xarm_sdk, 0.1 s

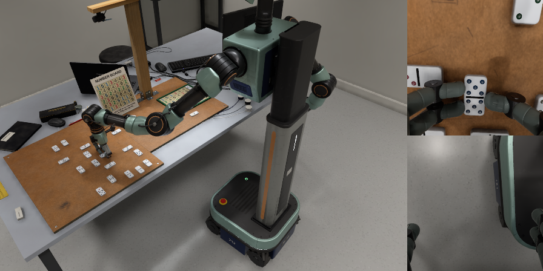R 3 -309 447, 0 0 -100, 9 100 0, 126, tips 0 -75 146, 12 74 147, -12 74 147. L 501 577 756, 0 0 -100, -100 9 0, 19, tips 0 18 130, 12 -18 131, -12 -18 131. Base. Camera -612 1083 1793, 52 -56 -64, -75 -66 -3
right.set_servo_cartesian([2.6, -309.1, 447.0, 179.9, 0.0, 175.0])
right.set_gripper_position(850)
right.move_thumb(0.0, -74.9, 145.6)
right.move_index(11.5, 73.6, 146.7)
right.move_middle(-11.5, 73.6, 146.7)
left.set_servo_cartesian([500.8, 576.6, 756.2, 180.0, 0.0, -95.3])
left.set_gripper_position(126)
left.move_thumb(0.0, 17.9, 129.7)
left.move_index(11.5, -17.9, 131.1)
left.move_middle(-11.5, -17.9, 131.1)
base.move(0.0, 0.0, 0.0)

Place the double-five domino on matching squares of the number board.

right.set_servo_cartesian([2.5, -309.1, 447.0, 179.8, 0.0, 175.0])
left.set_servo_cartesian([500.8, 576.6, 756.0, 180.0, 0.1, -95.3])
left.set_gripper_position(118)
left.move_thumb(0.0, 19.9, 128.7)
left.move_index(11.5, -16.9, 130.1)
left.move_middle(-11.5, -16.9, 130.1)
